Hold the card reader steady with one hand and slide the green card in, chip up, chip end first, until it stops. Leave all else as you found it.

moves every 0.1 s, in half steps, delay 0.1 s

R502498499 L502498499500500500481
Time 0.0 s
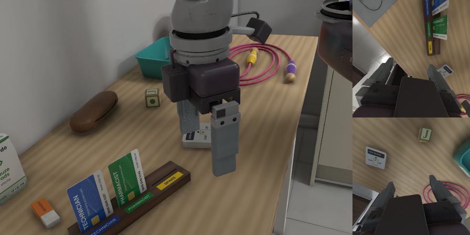C530 R510567431500600500463500593094e543450418 L503564348499600500463500593094e553460334

R500496487500504500500 L497494499499496503500
R495492469500512500500 L487486498497492504500
R489488445500522500500 L473482496497486506500
R484484421500530500500 L459482494494478510500
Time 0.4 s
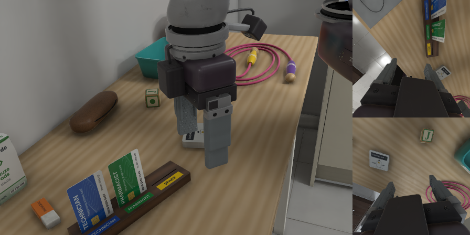C530 R508566424501600500471500596094e543449414 L500562348497600498458500591075e553460334

R481494406500536500500 L450486494494474514500
R481512402498538501500 L447494494492472515500
R486536408498536501500 L447500494493470517500
R491554421498534501500 L450506494495472516500
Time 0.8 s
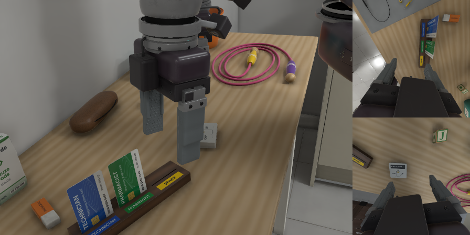C530 R504568405501600501497499600094e539451405 L488560347488599492440499580075e550464335

R496554441496530502500 L459508494496476513500
R501544463496522502500 L472510494496484509500
R503528480496514502500 L487506498497490506500
L497502499
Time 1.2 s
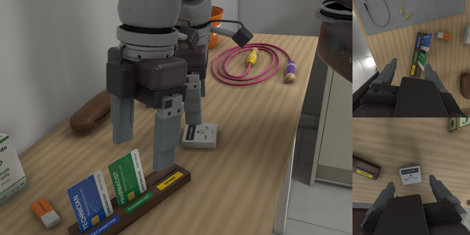C530 R504578397501600500514500599094e532457400 L481562346483598487430497571075e547468337

hold
hold
hold
hold
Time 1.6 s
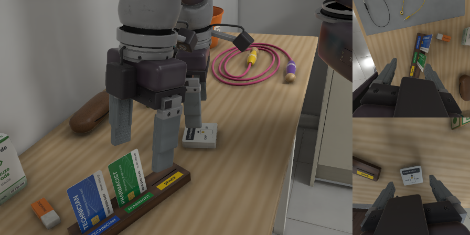C530 R504578396500600500515500599094e532457400 L481562346482598487430497571075e547468337

R504498498 L504498498
L505496497
hold
hold
R504498498
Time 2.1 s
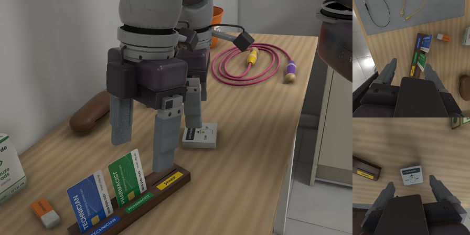C530 R504578396500600499515500599094e532457400 L481562346482598487430497571075e547468337

hold
L500498500
R502508499 L495498507
R502518499 L488500515
R503532501 L481508524
R504540500 L476516528
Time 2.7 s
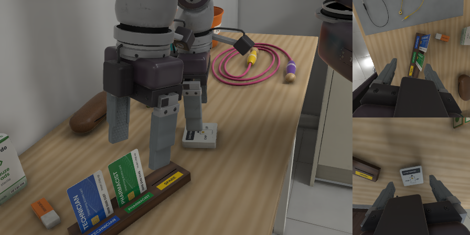C530 R504581396501600500515500599094e529460400 L479563348483598487430497571075e545471338

R504542498501498502500 L479530524
R504540498 L488538515
R504530498 L496532505
R504518498 L500520500
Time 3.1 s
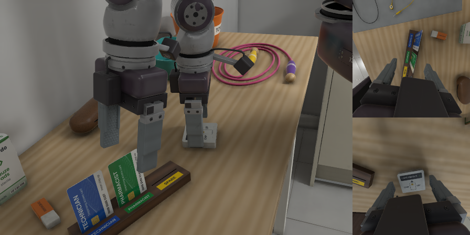C530 R504590396500600500514500599094e524467399 L475569352483598486430498571075e541479341

R502508499 L502510499
hold
L504498500
hold
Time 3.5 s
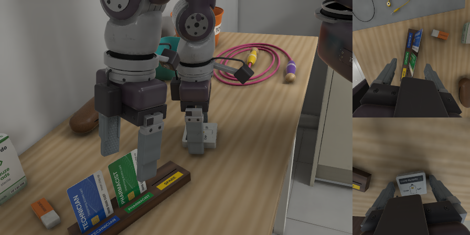C530 R504592396500600500514500599094e523468399 L475572352483598487430497571075e541479341

R504498498500500500460 L504498498501500502460
R504498498500500500460 L503506496501500502460
R502498499500500500460 L504510495500500500460
R502498499500500500490 L504506495500500500461
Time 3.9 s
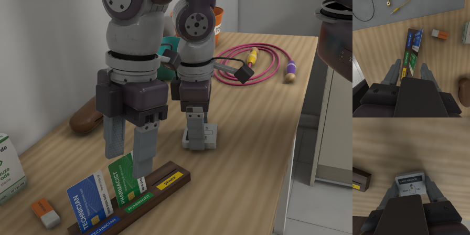C530 R504592396500600500514500599069e523468399 L475573352482597487430497571030e541480341

R502498499500500500490
R502498499500500500490 L504498498
hold
hold
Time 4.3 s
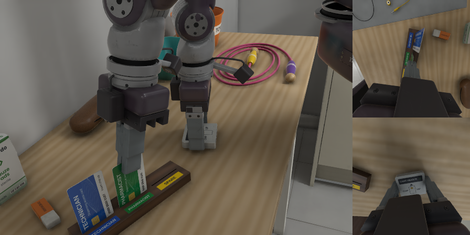C530 R504592396500600500514500599070e523468399 L475573352482597487430496571000e541480341

hold
R504494498 L502492499
R504492498 L502482499500502500500
R502486499 L502466499498506501500
R502482499 L503456501496512502500
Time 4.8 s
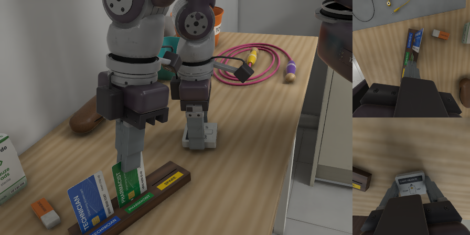C530 R504592396500600500514500599070e524467399 L475571352482597487431497572000e542477341

R502476499500506500500 L498462510489532506500
R501470497501510497500 L493472517485552510500
R498470496501514497500 L487476518482562514500
R495470496501518497500 L481472515482562518500
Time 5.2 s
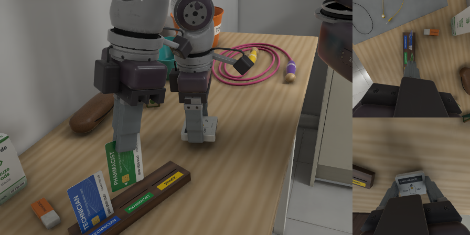C530 R504586396501600500519500598070e527463399 L474564355473595485453500588000e545473342

R495472494498520496500 L476466510482560521500
R492472493498518496500 L475464508482560523500
R489472492499518498500 L474462507486560525500
R491474491499520498500 L477462503489560526500
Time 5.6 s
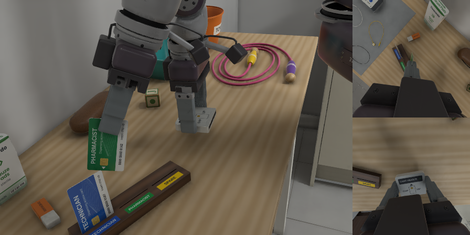C530 R502581395503600499533500595070e529459399 L468557357452587490497510599000e550467341

R491476491499520498500 L484464499491560525500
R491476491499520498500 L492468497492562524500
R488476490499520498500 L504478495493564522500
R488478490497520499500 L519486493495564521500
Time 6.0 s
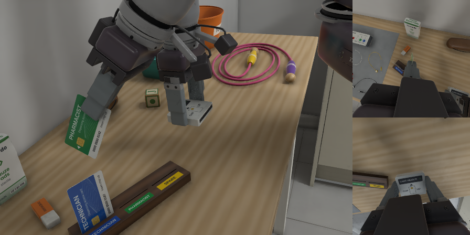C530 R499576393504600498546500589070e530457399 L464550357437577509538520590000e553462334

R488480490497520499500 L534494491498562519500
R488480490499520498500 L547500491500560518500
R490482489498520496500 L558508490500560518500
R487484489496520497500 L562512490501558520500
